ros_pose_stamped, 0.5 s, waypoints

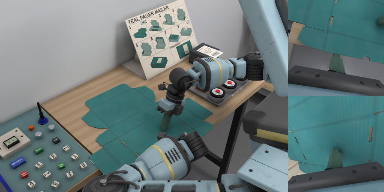R 524 3 15, 3 35 -94, -2 -94 -35, 0. L 388 145 10, 46 -4 -89, -9 -100 0, 0. Base. Camera 1 658 824, 55 -56 -62, -71 -70 1
right_pose: {position: {x: 0.5242, y: 0.0027, z: 0.0149}, orientation: {x: -0.984, y: 0.011, z: -0.012, w: 0.177}}
right_gripper: {position: 0.0000}
left_pose: {position: {x: 0.3879, y: 0.1453, z: 0.0104}, orientation: {x: 0.971, y: -0.041, z: 0.235, w: 0.012}}
left_gripper: {position: 0.0000}
base: {forward: 0.0000, left: 0.0000, turn_left: 0.000}

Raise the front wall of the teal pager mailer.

right_pose: {position: {x: 0.5214, y: 0.0029, z: -0.0029}, orientation: {x: -0.986, y: 0.014, z: -0.004, w: 0.169}}
left_pose: {position: {x: 0.4275, y: 0.1430, z: 0.0494}, orientation: {x: 0.970, y: -0.041, z: 0.237, w: 0.012}}
left_gripper: {position: 0.0002}
base: {forward: 0.0000, left: -0.0003, turn_left: 0.000}
